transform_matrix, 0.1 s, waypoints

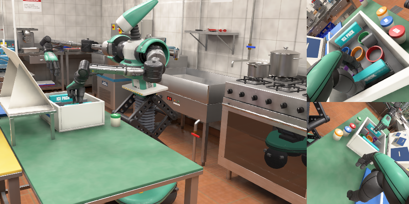R 466 -315 201, 0 1 -100, -4 100 1, 67, tips 15 7 124, 23 88 125, 6 89 125, -10 40 65, -21 39 59. L 509 217 124, 2 1 -100, -5 100 1, 19, tips 15 -28 124, 24 -62 126, 5 -62 125, -10 -43 56, -22 -42 51. Base. Camera 1091 1772 548, -54 -81 -24, -83 55 3
right matrix: -0.999 -0.042 0.003 0.466 -0.042 0.999 0.006 -0.315 -0.003 0.005 -1.000 0.201; gripper: 0.067; thumb: 0.015 0.007 0.124; index: 0.023 0.088 0.125; middle: 0.006 0.089 0.125; ring: -0.010 0.040 0.065; little: -0.021 0.039 0.059
left matrix: -0.999 -0.047 0.015 0.509 -0.047 0.999 0.010 0.217 -0.016 0.010 -1.000 0.124; gripper: 0.019; thumb: 0.015 -0.028 0.124; index: 0.024 -0.062 0.126; middle: 0.005 -0.062 0.125; ring: -0.010 -0.043 0.056; little: -0.022 -0.042 0.051
base: 0.000 0.000 0.000

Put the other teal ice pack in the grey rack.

right matrix: -1.000 -0.018 0.004 0.454 -0.018 1.000 0.007 -0.274 -0.004 0.007 -1.000 0.198; gripper: 0.070; thumb: 0.015 0.005 0.124; ring: -0.011 0.040 0.066
left matrix: -0.998 -0.055 0.011 0.509 -0.055 0.998 0.013 0.217 -0.012 0.012 -1.000 0.127; gripper: 0.021; index: 0.024 -0.064 0.126; middle: 0.005 -0.064 0.125; little: -0.021 -0.041 0.052
base: 0.000 0.000 -0.001
